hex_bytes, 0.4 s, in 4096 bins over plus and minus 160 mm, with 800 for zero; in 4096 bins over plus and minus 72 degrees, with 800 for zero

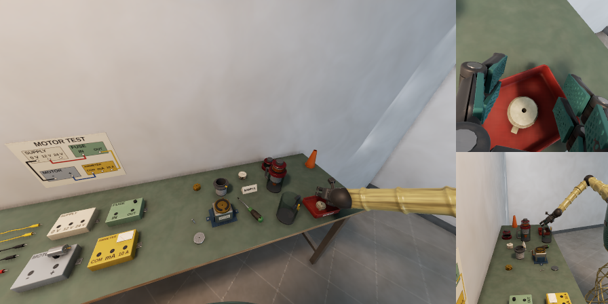R 540 659 572, 31 67 68, 91 1 -42, 66. Base. Camera 1619, 0 55 83, 100 0 0

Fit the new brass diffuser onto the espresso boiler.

A916D05668D97E373B64C800800800
